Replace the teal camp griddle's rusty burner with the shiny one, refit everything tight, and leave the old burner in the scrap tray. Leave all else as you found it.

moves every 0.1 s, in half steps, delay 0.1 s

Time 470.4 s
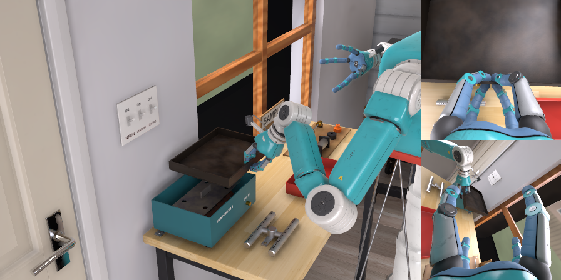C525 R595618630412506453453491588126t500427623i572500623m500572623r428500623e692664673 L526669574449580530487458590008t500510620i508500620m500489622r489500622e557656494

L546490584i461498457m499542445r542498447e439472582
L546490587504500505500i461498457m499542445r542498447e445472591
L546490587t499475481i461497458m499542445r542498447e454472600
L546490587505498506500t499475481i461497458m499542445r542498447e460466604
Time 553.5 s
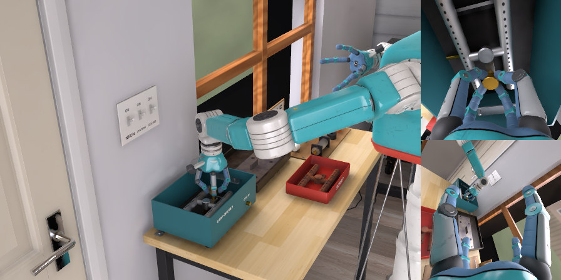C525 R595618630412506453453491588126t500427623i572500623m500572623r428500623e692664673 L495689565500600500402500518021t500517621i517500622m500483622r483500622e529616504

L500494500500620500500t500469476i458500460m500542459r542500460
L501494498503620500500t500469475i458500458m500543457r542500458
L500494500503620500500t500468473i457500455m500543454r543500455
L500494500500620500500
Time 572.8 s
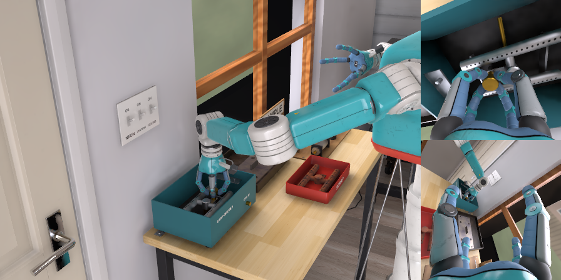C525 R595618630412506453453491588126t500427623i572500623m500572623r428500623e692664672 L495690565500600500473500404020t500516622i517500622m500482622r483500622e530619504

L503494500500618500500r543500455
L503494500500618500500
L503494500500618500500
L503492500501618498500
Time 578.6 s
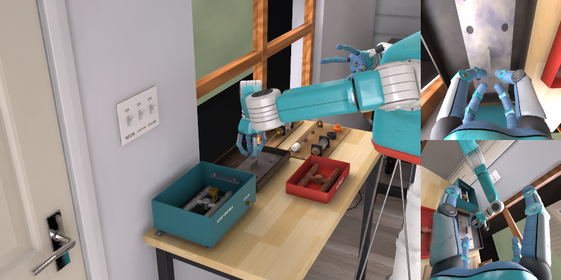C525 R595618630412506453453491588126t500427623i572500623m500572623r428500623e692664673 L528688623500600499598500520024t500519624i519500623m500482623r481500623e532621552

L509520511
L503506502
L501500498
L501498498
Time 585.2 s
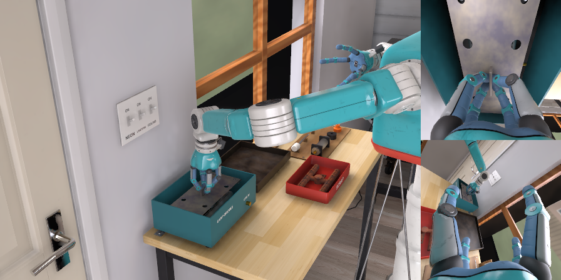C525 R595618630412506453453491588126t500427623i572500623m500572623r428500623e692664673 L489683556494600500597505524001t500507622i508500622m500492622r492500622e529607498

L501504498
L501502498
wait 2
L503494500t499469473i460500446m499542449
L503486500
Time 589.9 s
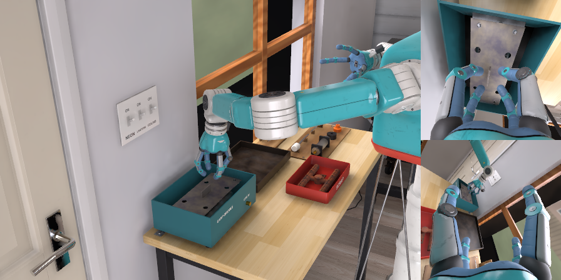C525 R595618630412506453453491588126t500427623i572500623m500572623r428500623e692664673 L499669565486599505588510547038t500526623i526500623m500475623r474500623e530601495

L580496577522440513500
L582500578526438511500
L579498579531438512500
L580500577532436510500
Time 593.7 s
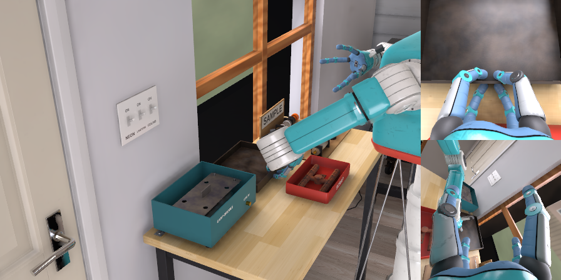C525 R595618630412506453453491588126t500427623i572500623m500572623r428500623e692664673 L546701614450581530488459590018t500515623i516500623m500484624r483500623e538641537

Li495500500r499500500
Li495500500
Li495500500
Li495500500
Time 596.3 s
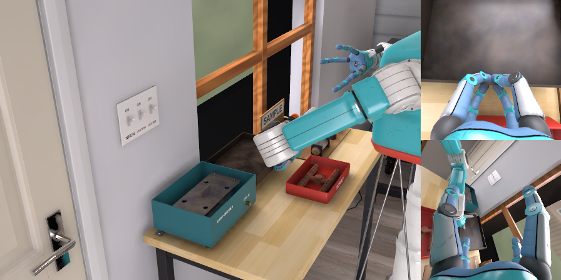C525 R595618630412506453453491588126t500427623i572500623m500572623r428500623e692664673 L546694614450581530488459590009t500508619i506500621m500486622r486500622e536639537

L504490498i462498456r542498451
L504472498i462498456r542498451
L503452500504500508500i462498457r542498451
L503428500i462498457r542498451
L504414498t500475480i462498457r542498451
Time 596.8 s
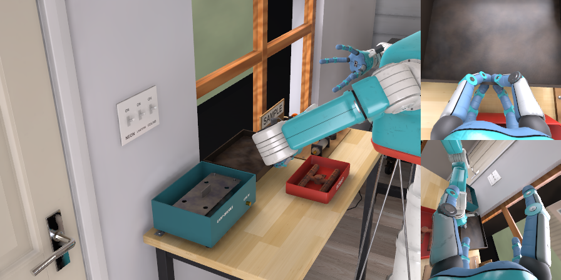C525 R595618630412506453453491588126t500427623i572500623m500572623r428500623e692664673 L546688614449581530488459590009t500509619i506500621m500486622r486500622e535636537

L501404496505498506500i462498457m500542448r542498451e475444511
L494408484t500476480i462498457r542498451e470430504
L478434455i462498457r542498451e474444464
L464464423503498507500i462498457r542498450
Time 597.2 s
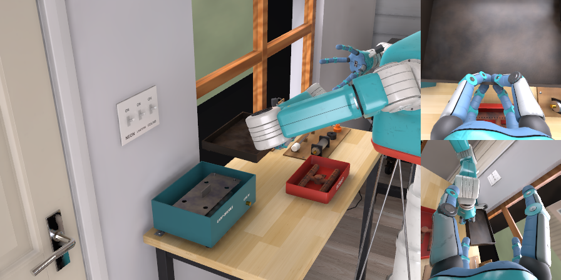C525 R595618630412506453453491588126t500427623i572500623m500572623r428500623e692664673 L545670612449580531488458590009t500508619i506500621m500486622r486500622e529623535

L457484405i462497458r542498451
L454490406i462497457m500542447r542498450
L456494407503498507500t500476481i462497458r542498450
L456492407i462497458r542498450
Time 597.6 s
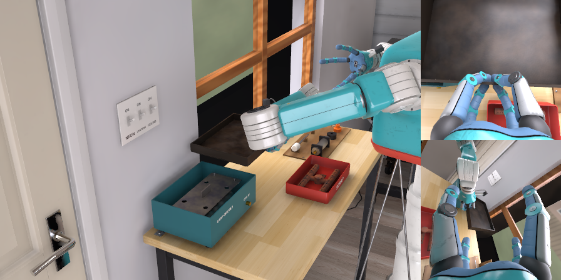C525 R595618630412506453453491588126t500427623i572500623m500572623r428500623e692664673 L535669592448580530487458590009t500509619i506500621m500486622r486500622e527615511

L454492406504498508500i462497458r542498450
L454492406i462497458r542498450
L455490404501498508500i462497458r542498449
L454490406t500477481i462497458m500542446r542498449
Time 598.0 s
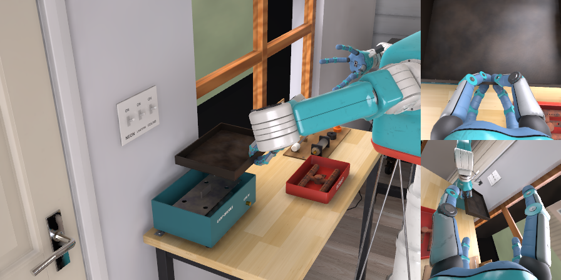C525 R595618630412506453453491588126t500427623i572500623m500572623r428500623e692664673 L525669572447580529486458590009t500509620i506500621m500486622r486500622e533603488

L454490406i462497458r542498449
L456492407503500507500t500477482i462497459r542498449
L458494414i462497459r542498449
L463496424503498507500i462497459r542498449
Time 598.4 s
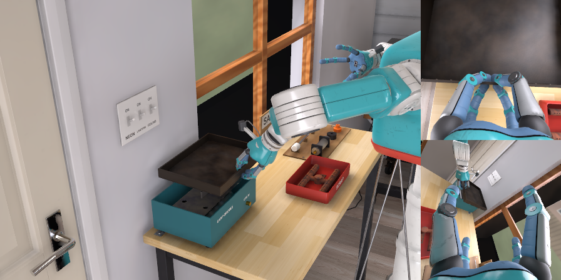C525 R595618630412506453453491588126t500427623i572500623m500572623r428500623e692664673 L515669552446579529486458590009t500509620i506500621m500486622r486500622e544587474

L478506452i462497460r542497449
L491514479i462497460r542497449
L500512497t500477483i462497460r542497449
L500500500503500507500i462496460m500542445r542497449
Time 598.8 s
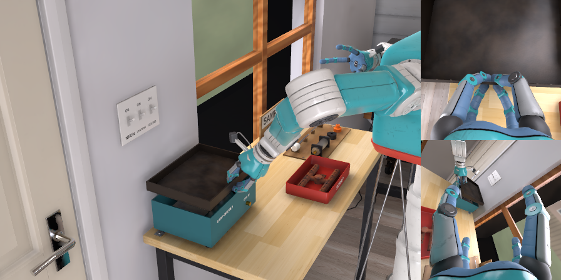C525 R595618630412506453453491588126t500427623i572500623m500572623r428500623e692664673 L511673543446579528485458590009t500509620i506500621m500486622r486500622e546585472

Li462496460r542497448
Li462496460r542497448
Lt500478483i462496460r542497448
Li462496460r542497448
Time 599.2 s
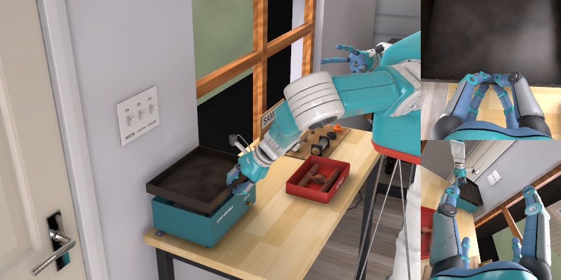C525 R595618630412506453453491588126t500427623i572500623m500572623r428500623e692664673 L510673543446579528486458590009t500509620i506500621m500486622r486500622e546585472

Li462496460m500542444r542497448
Li462496461r542497448
L503494500502500504500i463496461r542497448
L506496499502502501500t500478484i463496461r542497448
L507498500502502501500i463496461r542497448
L506500499i463496462r542497448
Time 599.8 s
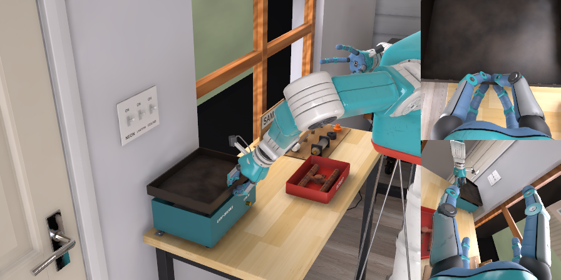C525 R595618630412506453453491588126t500427623i572500623m500572623r428500623e692664673 L511674543448581528486459590009t500509620i506500621m500486622r486500622e546585472

L506502499502500504500i463496461r542497447
L504502498i463496461m500542443r542497447
L503500500t500479484i463496462r542497447
L503500500i463495462r542497447
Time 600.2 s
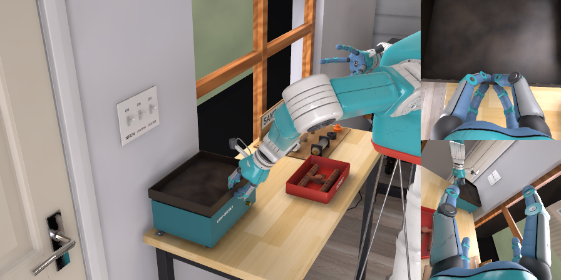C525 R595618630412506453453491588126t500427623i572500623m500572623r428500623e692664673 L511676543448581528485460590009t500509620i507500621m500486622r486500622e545587472

L503500500502500504500i463495462r542497447
L503500500t500479485i463495462r542497447
L503496500503500502500i463495463r542497447
L503492500502500504500i463495462r542497446
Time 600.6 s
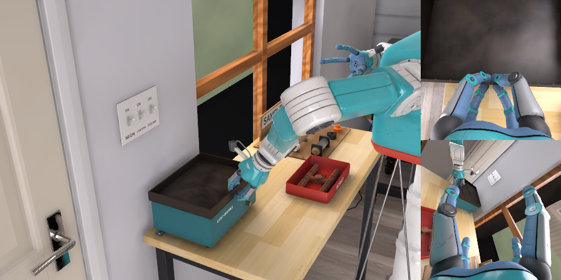C525 R595618630412506453453491588126t500427623i572500623m500572623r428500623e692664673 L511678543449582528485460590009t500509620i507500621m500486622r486500622e545588473

Li463495463m500542442r542497446
Li463495463r542497446
Li463495463r542497446
L503496500498500499500t500489494i478498485m500530476r529498478
Lt500499500i499500500m500501500r501500500
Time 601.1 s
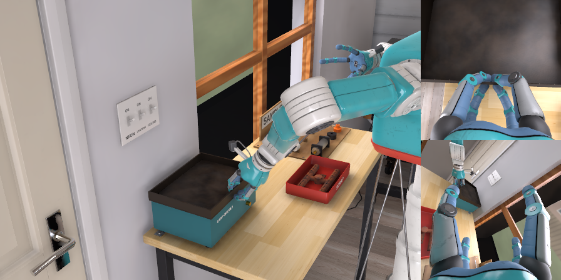C525 R595618630412506453453491588126t500427623i572500623m500572623r428500623e692664673 L511678543449582527485461591009t500509620i507500621m500486622r486500622e545588473

Lt500502500i501500500m500499500r499500500
Lt500503500i502500500m500497500r497500500
L501498498t500503499i503500499m500496500r497500500
Lt500508501i512500500m500492500r492500501
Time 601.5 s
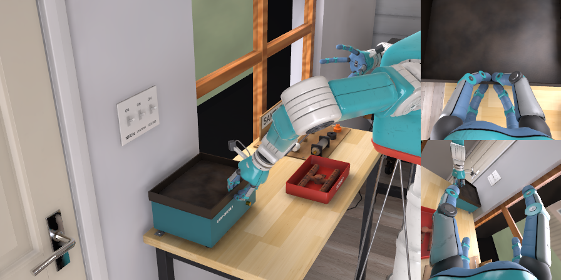C525 R595618630412506453453491588126t500427623i572500623m500572623r428500623e692664673 L512677543450582527485461591015t500512621i510500622m500484623r484500622e545588473

Lt500513502i516500500m500489500r488500501
Lt500512502i516500501m500492500r488500501
Lt500506501i508500501m500496500r496500500
hold
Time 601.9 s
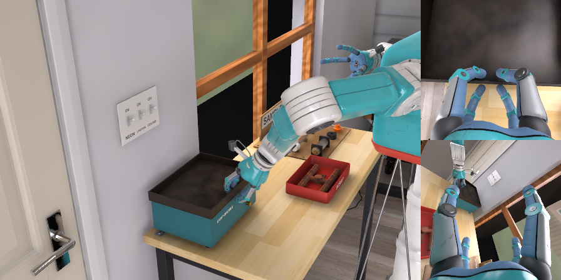C525 R595618630412506453453491588126t500427623i572500623m500572623r428500623e692664673 L512677543450582527485461591037t500525622i524500622m500475623r473500623e545588473

L501488498r502500500
L504470498r502500500
L505452496502500501500
L507440497504502505500
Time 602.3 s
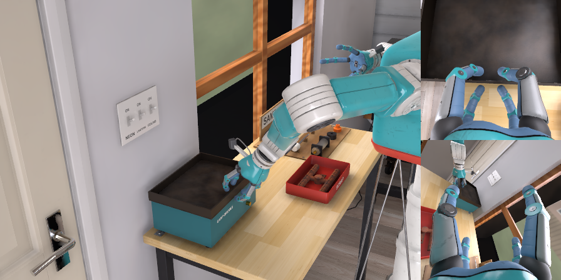C525 R595618630412506453453491588126t500427623i572500623m500572623r428500623e692664673 L512674543449582527485461591037t500525623i526500623m500474623r474500623e547583472

L504448498
hold
L501494498
hold
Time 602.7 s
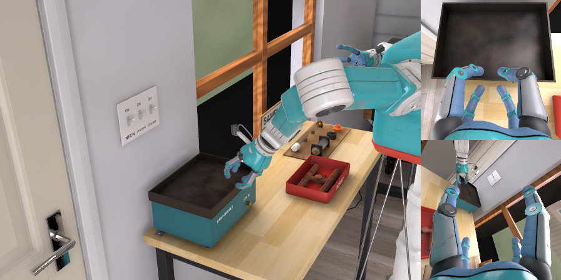C525 R595618630412506453453491588126t500427623i572500623m500572623r428500623e692664673 L513666543448581528486459590037t500525623i526500623m500474623r475500623e549578471

hold
hold
Le503508495
L500498500
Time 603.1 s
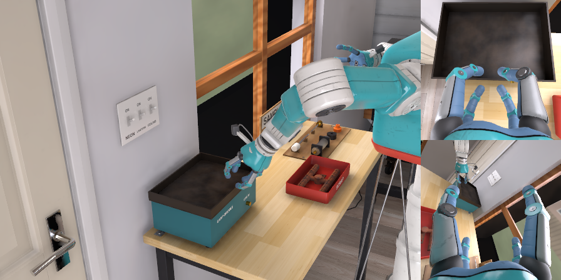C525 R595618630412506453453491588126t500427623i572500623m500572623r428500623e692664673 L512666543448580528486459590037t500525623i526500623m500474623r475500623e550578471

hold
Le503508492
L502496501
Le503512492
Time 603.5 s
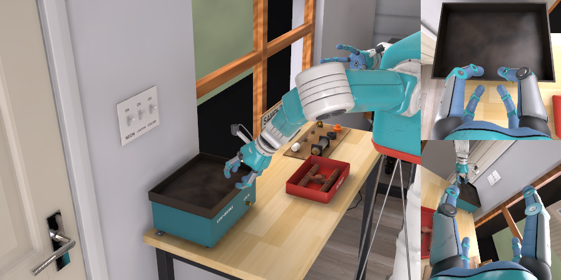C525 R595618630412506453453491588126t500427623i572500623m500572623r428500623e692664672 L513666543448581528486460590037t500525623i526500623m500474623r475500623e550580470

Le504516491
Le507520487
Le508528486
Le511534478
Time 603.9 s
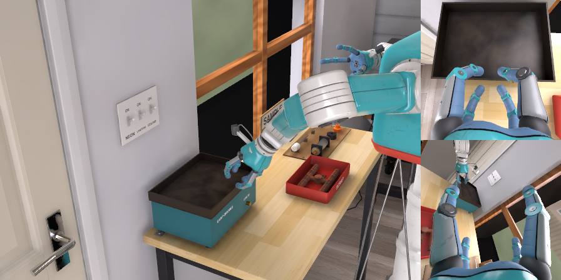C525 R595618630412506453453491588126t500427623i572500623m500572623r428500623e692664673 L513666543448581528486459590037t500525623i526500623m500474623r475500623e551584467

Le514548473
L501498498e518562471
L505488496502500501500t500508500i507500500m500493500r492500500e524558473
L512458494505502506500t500516500i516500500m500484500r484500500e539536466
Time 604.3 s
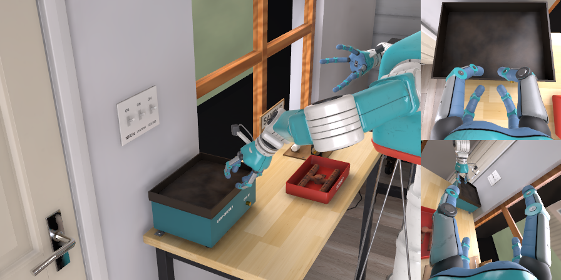C525 R595618630412506453453491588126t500427623i572500623m500572623r428500623e692664673 L513665543447580529486459590040t500526623i527500623m500473623r474500623e555596461

Re503496500 L516430492509504511500t500515500r484500500e551518460
L518418488511504513500t500510500r489500500
Re498502499 L517424487508502513500i505500500m500495500e549510466
L509446491506502509500e530478482
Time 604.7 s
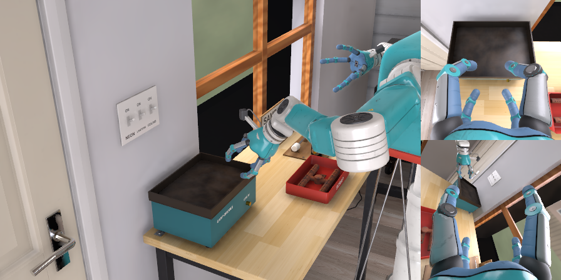C525 R595618630412506453453491588126t500427623i572500623m500572623r428500623e692664673 L516649541442573535493452587069t500541623i541500623m500459623r459500623e567599453

L503466495504500505500e511448498
L504474498502500504500e503420507
L503482502e496436512
Le497472505
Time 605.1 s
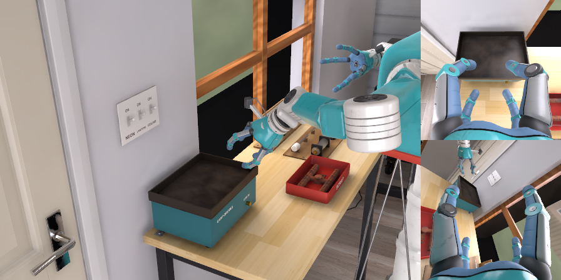C525 R595618630412506453453491588126t500427623i572500623m500572623r428500623e692664672 L517644540440571537494450587070t500542623i542500623m500458623r458500623e568586454

L500498500
hold
L501498498500502500500
hold
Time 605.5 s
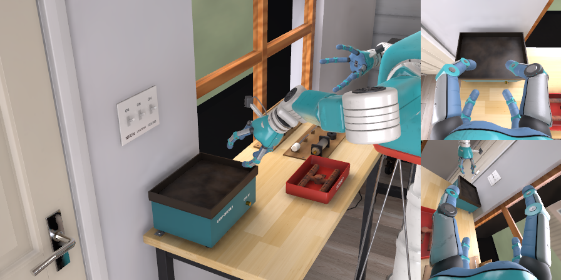C525 R595618630412506453453491588126t500427623i572500623m500572623r428500623e692664672 L517644540440571537495450587070t500542623i542500623m500458623r458500623e568585454

hold
hold
hold
hold
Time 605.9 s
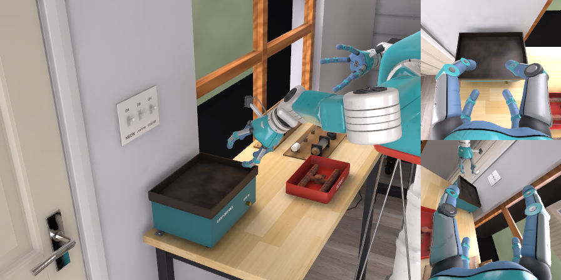C525 R595618630412506453453491588126t500427623i572500623m500572623r428500623e692664672 L517644540440571537495450587070t500542623i542500623m500458623r458500623e568585453

hold
hold
hold
hold
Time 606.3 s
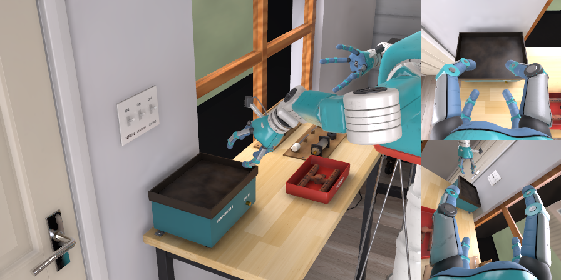C525 R595618630412506453453491588126t500427623i572500623m500572623r428500623e692664672 L517644540440571537495450587070t500542623i542500623m500458623r458500623e568585453

done
